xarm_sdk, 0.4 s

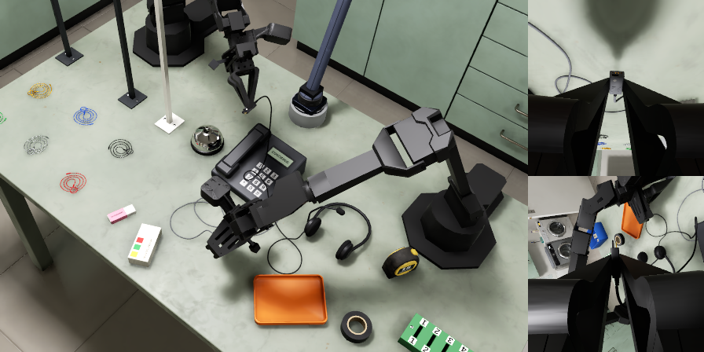R 317 59 316, 38 69 -61, -33 -52 -79, 6. L 457 121 50, 2 -46 -89, 100 0 2, 12. Camera 939 569 1125, -49 -36 -79, -65 75 6
right.set_servo_cartesian([317.1, 58.9, 315.7, -127.8, 1.8, -30.3])
right.set_gripper_position(75)
left.set_servo_cartesian([457.4, 121.3, 50.3, 178.9, 27.3, 89.5])
left.set_gripper_position(149)

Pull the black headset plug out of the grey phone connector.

right.set_servo_cartesian([309.9, 63.5, 334.7, -125.5, 3.8, -27.9])
right.set_gripper_position(22)
left.set_servo_cartesian([458.5, 121.8, 21.5, 178.9, 27.2, 89.7])
left.set_gripper_position(92)
